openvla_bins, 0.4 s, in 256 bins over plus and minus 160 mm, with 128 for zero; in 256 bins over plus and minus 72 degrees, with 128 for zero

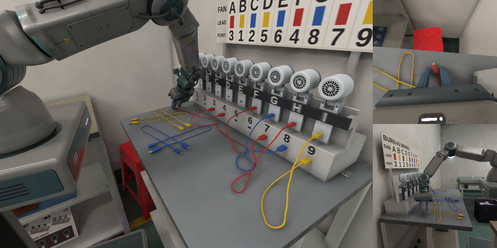R -50 -92 935, -30 54 79, 78 -34 53, 26. Camera 1173, -7 -88 -46

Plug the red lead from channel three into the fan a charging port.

129 133 131 128 128 128 60
